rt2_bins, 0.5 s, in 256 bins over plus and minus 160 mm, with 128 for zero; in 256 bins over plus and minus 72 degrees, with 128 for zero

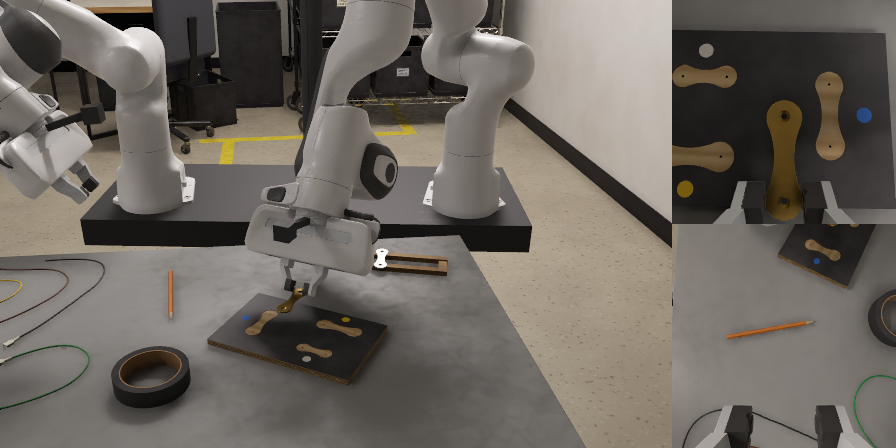R 590 -277 193, -1 64 -77, 100 7 4, 36. L 618 37 52, 53 -22 -82, -37 -93 0, 21. Camera 1490 132 565, -90 -4 -43, -4 100 0

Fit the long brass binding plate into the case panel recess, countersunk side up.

0 128 128 128 128 128 128 142 133 113 122 130 134 128 217
